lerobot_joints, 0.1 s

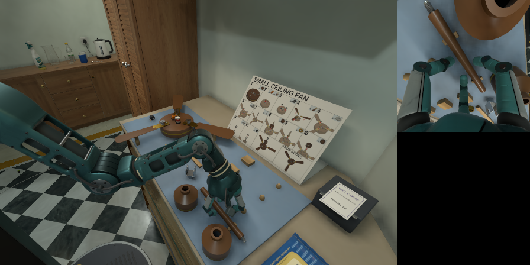R joints 25 27 86 -21 -79 -148, 513 -248 32, 0 0 -100, -51 86 0, 42, tips 0 -30 153, 25 15 152, -25 15 152. Torso joints 698. Base. Camera 277 -506 566, 43 69 -58, 84 -54 -2
{"j1.pos": 25.3, "j2.pos": 26.9, "j3.pos": 86.0, "j4.pos": -21.5, "j5.pos": -79.2, "j6.pos": -148.1, "grip.pos": 29, "thumb_x.pos": 0.0, "thumb_y.pos": -29.6, "thumb_z.pos": 152.7, "index_x.pos": 25.4, "index_y.pos": 14.7, "index_z.pos": 152.1, "middle_x.pos": -25.4, "middle_y.pos": 14.6, "middle_z.pos": 152.3, "t1.pos": 697.8, "forward.pos": 0.0, "left.pos": 0.0, "turn_left.pos": 0.0}

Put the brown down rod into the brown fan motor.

{"j1.pos": 25.3, "j2.pos": 26.4, "j3.pos": 85.0, "j4.pos": -21.6, "j5.pos": -77.7, "j6.pos": -147.5, "grip.pos": 29, "thumb_x.pos": 0.0, "thumb_y.pos": -29.8, "thumb_z.pos": 152.7, "index_x.pos": 25.1, "index_y.pos": 14.0, "index_z.pos": 152.4, "middle_x.pos": -25.9, "middle_y.pos": 14.6, "middle_z.pos": 151.7, "t1.pos": 697.8, "forward.pos": 0.0, "left.pos": 0.0, "turn_left.pos": 0.0}
